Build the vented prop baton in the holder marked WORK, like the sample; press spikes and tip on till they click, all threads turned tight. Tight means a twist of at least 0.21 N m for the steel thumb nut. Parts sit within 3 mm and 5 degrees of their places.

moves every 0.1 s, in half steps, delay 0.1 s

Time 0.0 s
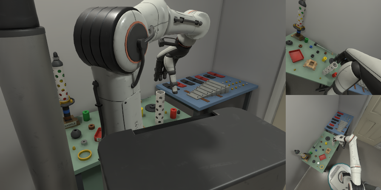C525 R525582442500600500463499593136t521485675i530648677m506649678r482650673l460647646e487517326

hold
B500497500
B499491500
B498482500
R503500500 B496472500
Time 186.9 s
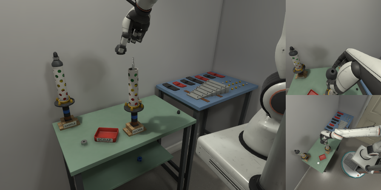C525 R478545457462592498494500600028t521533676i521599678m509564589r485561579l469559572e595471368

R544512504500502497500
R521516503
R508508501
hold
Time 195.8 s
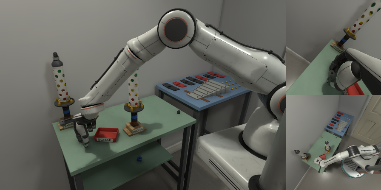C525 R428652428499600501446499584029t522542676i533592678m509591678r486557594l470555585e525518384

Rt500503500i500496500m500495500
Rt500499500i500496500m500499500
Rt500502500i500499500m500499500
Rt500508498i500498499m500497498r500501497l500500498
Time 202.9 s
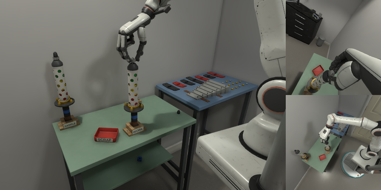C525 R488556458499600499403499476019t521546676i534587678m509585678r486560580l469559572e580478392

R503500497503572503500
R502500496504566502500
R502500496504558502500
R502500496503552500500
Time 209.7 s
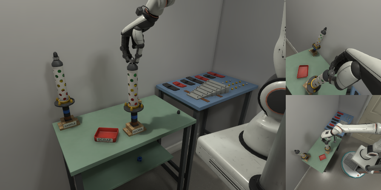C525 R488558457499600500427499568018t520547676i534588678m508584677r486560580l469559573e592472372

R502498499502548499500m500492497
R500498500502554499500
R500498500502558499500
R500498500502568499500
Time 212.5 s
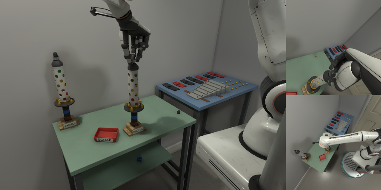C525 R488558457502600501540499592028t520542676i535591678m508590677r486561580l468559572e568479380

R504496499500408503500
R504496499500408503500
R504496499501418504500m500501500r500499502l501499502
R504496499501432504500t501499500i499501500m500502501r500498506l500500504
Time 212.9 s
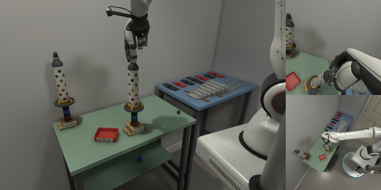C525 R488558457502600500473500596028t520542676i535591678m508590677r486561580l468559572e585473373

R504496499501442504500r500499505l501498507
R504496499500448503500r500500505l501498505
R504496502500450503500m501501500r500501505l501499503
R504498502500454503500l501500502
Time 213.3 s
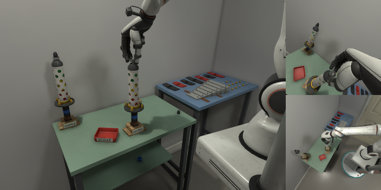C525 R488558457501600501435500576030t521541676i534592678m508592678r486559586l469557579e592472371

R504498502500454503500r500500503l501500502
R504496502498454501500r500500503l500500502
R503496503497454503500l500500502
R501498502497454503500r500499502l500500502
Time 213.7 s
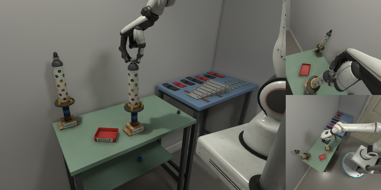C525 R488558457500600501413499549030t521541676i534592678m509592678r486559591l469557581e592472373

R503498500498450501500
R503498500498444501500r500499501l501499501
R503498503498438501500r500499501l501499501
R503500503498430501500r500499501l501499501
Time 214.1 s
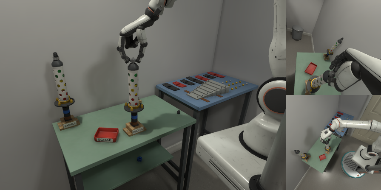C525 R488557457499600501401499512030t521541676i534592678m509592678r486558592l469556583e588473379

R501500502497424500500t500503500i500496500m500496500r500499501
R501498502496416498500t500504500i500495500m500495500r500499501
R501498502496412498500i500495500l500500501
R501500502494412500500t500499500i500495500m500495500
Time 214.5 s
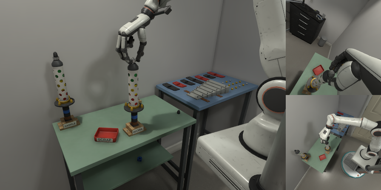C525 R488557458499600501411500455024t521543676i534588678m509588678r486557594l470555584e579479393

R503500500496414498500t501511497i499495498m500496498r500500498l500500499
R502500499496454498500t502525492i498489496m499490495r500500496l501501496
R502498499496522498500t504536487i497485494m499487493r500500496
R506498498499568498500t503532488r500500496l501501496
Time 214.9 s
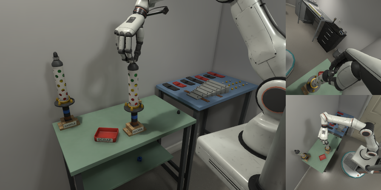C525 R488558458499600499438499422019t521546675i534587678m509585676r486557591l470556582e568489406

R505498496500586500500t504529490i497483494m500488495r500500496l501501497
R503496497501590502500t504531489i497482494m499487495r500500496l501501497
R503498497503586503500t505530489m499488495r500501496l500501497
R505498496503582503500t504528490i498484494m499489495r500501496l500501497
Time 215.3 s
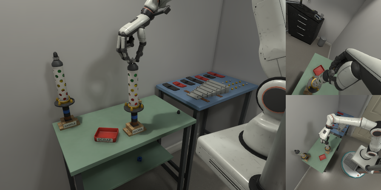C525 R488558458500600499404500473018t520547676i533587678m508584676r486557586l470557578e579479394

R503498497504574502500t504526491i498484495m500490496r500501496l500501497
R502498496504564502500t504525492i498485495m500491496r499501496l500501497
R502498496504558502500t504524492l500501497
R502498496504552502500t504523492i497486495r499502498
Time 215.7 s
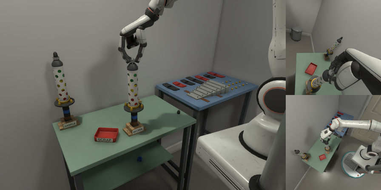C525 R488558458499600499403499525018t520547676i534587678m508584676r486558582l469559574e588473379

R500498497503548500500t504522493m500492497
R500498497503546500500r500502499
R500498497503546500500r500502499
R503498497503544500500
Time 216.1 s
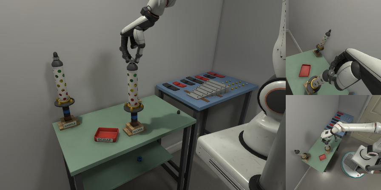C525 R488558458499600500419499558018t520547676i534587678m508584676r486560580l469559573e592472373

R502500499502546499500
R502500499502548499500
R499500498502552499500
R499500498502552499500
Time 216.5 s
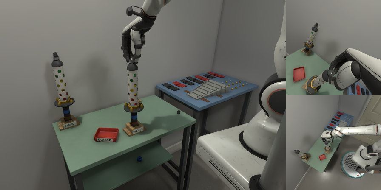C525 R488558457499600500444499583018t520547676i534587678m508584676r486561580l469559572e592472371

R500500500502562499500
R500500500502576499500
R500500500502586499500
R498498501502590499500
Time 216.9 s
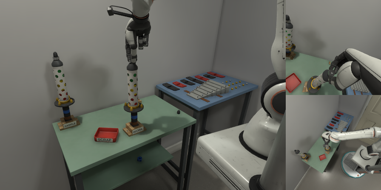C525 R488558457499600501491499600018t520546676i534587678m508584676r486561580l469559572e586473373

R500500500502592499500
R500500500500592497500
R500500500500592497500
R498500501499586498500t503516496i498490497m500495498
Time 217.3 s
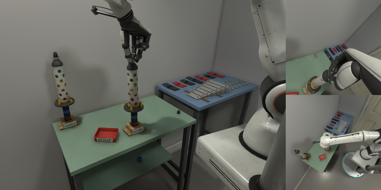C525 R488558457500600502556499583018t520546676i534587678m508584676r486561580l469559572e569478380

R500500500499578498500t501505499i499497499m500498499
R503500500499570498500t500499500i500501500m500501500
R503500500499552498500t500499500i500501500m500501500
R502500499499500498500t500498500i500502500m500502500
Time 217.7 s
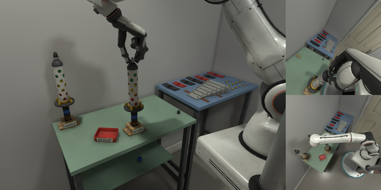C525 R488558457501600501591499541021t520545676i534589678m508586677r486561580l469559572e552490389

R503500497499452498500t501498500i500502500m500502500
R505496496499430498500t500497500i500503500m500503500
R503496497500422500500t500499500
R503496497498416501500i500501500
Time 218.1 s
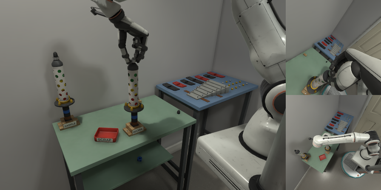C525 R488558457502600501573498569027t520542676i534592678m508589677r486561580l469559572e557486386

R505496496500412503500
R505496496501408502500
R505496496501408502500
R503496497500410503500r501500500l499500500
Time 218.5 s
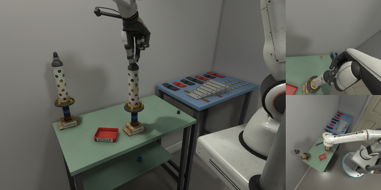C525 R488558457502600501514499599027t520542676i534592678m508589677r486561580l469559572e575476377

R504496499500412503500
R504496499501424504500
R506496500501438504500
R504496502500444503500r499500500l501500500
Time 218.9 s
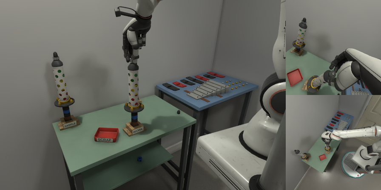C525 R488558457501600501456500590027t520542676i534592678m508589677r487561580l468559572e589472372

R504496502500450503500
R504496502500454503500
R504496502500456503500
R504496502498454501500
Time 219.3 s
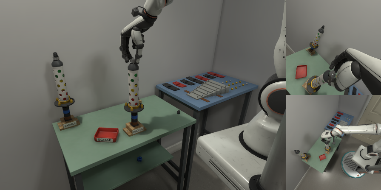C525 R488558457500600501426499567027t520542676i534592678m508589677r486561580l468559572e592472371

R503498503498454501500
R501498502497452503500
R503498500497450503500
R504498502498446501500
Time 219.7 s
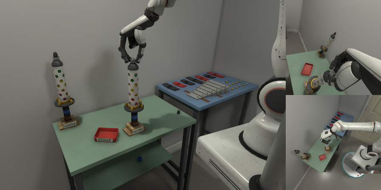C525 R488558457500600501407499537027t520542676i534592678m508589677r486561580l468559572e591472374

R503498503498442501500
R501498502498434501500
R501498502497426500500t501499500i500498500m501501501r500498507l501498506
R501498502497422500500i500494500m501497501r500496514l502496512
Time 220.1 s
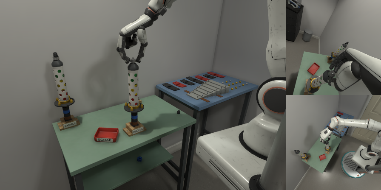C525 R488558458499600501400499492027t520542676i534592678m508589677r486561580l468559573e586474383

R501500502496416501500
R501500502496410498500i500494500m500495500
R501500502496414498500t501508499i499497499m500498499r500500501l500500501
R502500499496422498500t502522494i498491496m499492496r500501497l500501497
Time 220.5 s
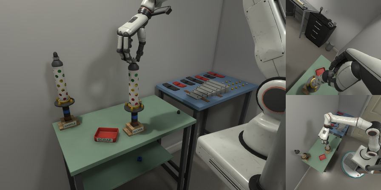C525 R488557458498600501425499434024t521541676i534586678m509586678r486557593l470555584e575483399

R502498499496452498500t503535488i497485494m499487493r500500496l501500496
R502498499497482497500t503533488i497483494m499486493r500500496l501501496
Ri497482494m499486494r500500496l501501496
Rt502528490i497483494m499487494r500500496
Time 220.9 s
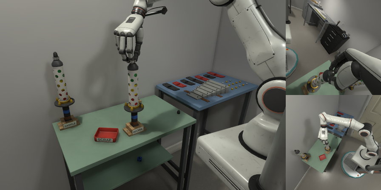C525 R488558458499600499447499415018t522547675i534587678m508584676r486557589l470556580e566491408

R502498499498506501500t501521493i498487495m500491496r500501496l501501497
R503498497500534500500t501518494i498488496m501493497r500501496l500501497
R504498499500566500500t501517495i498489497m501494498r500501496l500501497
R505498496501584502500t502518495m500493497r499501496l500501497
